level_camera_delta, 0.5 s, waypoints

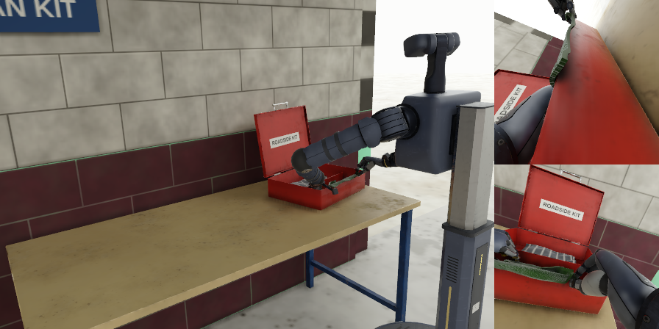R 546 587 1957, -60 79 14, -46 -48 75, 0, tips 16 44 125, 16 59 126, 7 45 63, -10 43 56, -22 42 51. L 303 663 1891, -29 82 50, -55 29 -78, 27, tips 15 -18 124, 15 -77 126, 7 -44 74, -10 -40 66, -21 -39 60. Base. Camera 697, -1 25 97, 100 4 0

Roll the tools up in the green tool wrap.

R500500500500500500501t500519492i503481493m500500501r500500500l500500500 L502503503500500500494t500494500i500506500m499500500r500500500l500500500 B500500500
